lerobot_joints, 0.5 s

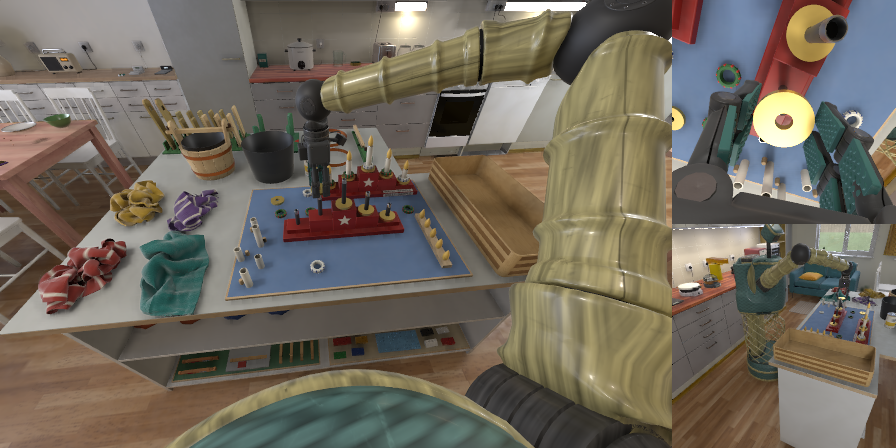R joints 133 40 49 108 -62 -72 -30, 703 -187 191, 0 0 -100, -99 13 0, 52. Torso joints 558. Base. Head -20 43. Camera 128 -29 592, 69 -25 -68, -34 -94 0
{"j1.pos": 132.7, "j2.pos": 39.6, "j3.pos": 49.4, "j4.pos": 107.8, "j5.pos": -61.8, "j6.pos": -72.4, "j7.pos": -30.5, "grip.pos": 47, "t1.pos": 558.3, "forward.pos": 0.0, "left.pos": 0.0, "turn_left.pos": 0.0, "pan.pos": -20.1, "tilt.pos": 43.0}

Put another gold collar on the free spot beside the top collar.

{"j1.pos": 132.0, "j2.pos": 39.7, "j3.pos": 49.4, "j4.pos": 108.1, "j5.pos": -62.9, "j6.pos": -71.7, "j7.pos": -33.0, "grip.pos": 44, "t1.pos": 558.8, "forward.pos": 0.0, "left.pos": 0.0, "turn_left.pos": 0.0, "pan.pos": -20.0, "tilt.pos": 43.0}
